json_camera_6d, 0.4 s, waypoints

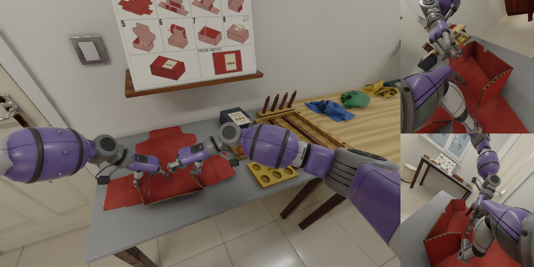R -61 143 544, -33 74 58, -93 -15 -34, 30, tips 16 16 107, 16 78 107, 6 44 75, -10 40 66. L -177 177 579, 0 74 67, -95 21 -22, 72, tips 15 13 122, 15 -104 124, 6 -44 74, -10 -40 66. Base. Head -15 42. Camera 531, 0 -75 -67
{"right": {"position": [-0.061, 0.143, 0.544], "rotation": [0.168, 0.655, -0.737, -0.929, -0.145, -0.340], "gripper": 0.030, "thumb": [0.016, 0.016, 0.107], "index": [0.016, 0.078, 0.107], "middle": [0.006, 0.044, 0.075], "ring": [-0.010, 0.040, 0.066]}, "left": {"position": [-0.177, 0.177, 0.579], "rotation": [0.307, 0.641, -0.704, -0.952, 0.209, -0.225], "gripper": 0.072, "thumb": [0.015, 0.013, 0.122], "index": [0.015, -0.104, 0.124], "middle": [0.006, -0.044, 0.074], "ring": [-0.010, -0.040, 0.066]}, "base": [0.000, 0.000, 0.000], "head": [-0.262, 0.732]}

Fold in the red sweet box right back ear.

{"right": {"position": [-0.034, 0.067, 0.580], "rotation": [0.185, 0.652, -0.735, -0.945, -0.086, -0.314], "gripper": 0.030, "thumb": [0.016, 0.016, 0.107], "index": [0.016, 0.078, 0.107], "middle": [0.006, 0.044, 0.075], "ring": [-0.010, 0.040, 0.067]}, "left": {"position": [-0.179, 0.191, 0.588], "rotation": [0.310, 0.635, -0.708, -0.951, 0.190, -0.246], "gripper": 0.057, "thumb": [0.015, 0.008, 0.123], "index": [0.014, -0.091, 0.127], "middle": [0.006, -0.044, 0.074], "ring": [-0.010, -0.040, 0.065]}, "base": [0.000, 0.000, 0.000], "head": [-0.262, 0.732]}
